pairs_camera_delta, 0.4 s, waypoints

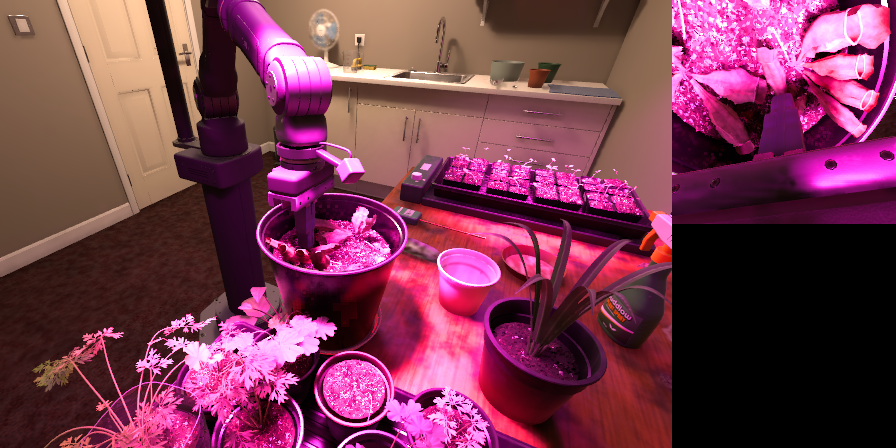R -48 24 522, 0 90 44, -45 39 -80, 0. Camera 476, 1 -85 -52

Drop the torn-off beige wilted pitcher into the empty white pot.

position x=+10 y=-28 z=-20 rotation rx=-0.1 ry=+1.1 rz=+2.8 grip=+30
